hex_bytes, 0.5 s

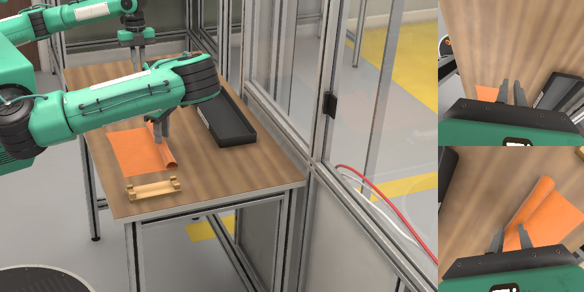R -153 988 1612, 1 100 0, -44 1 -90, 31. L -243 891 1876, 6 98 -20, 95 0 32, 13. Base. Camera 1826, 1 53 84, 100 -2 0

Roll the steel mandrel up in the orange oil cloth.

62A9D47EB800800800B81800800800800800800E25800800800
